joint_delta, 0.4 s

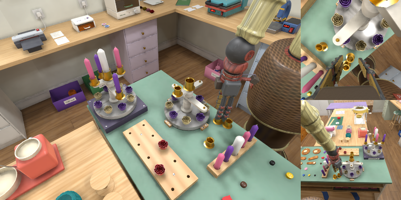R joints -39 8 46 106 -1 19 29, 361 266 76, 1 0 -100, 18 -98 0, 53. Torso joints 279. Camera 468 812 639, 25 -67 -70, -96 -28 -7

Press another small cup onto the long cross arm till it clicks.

R499511508494510485534500
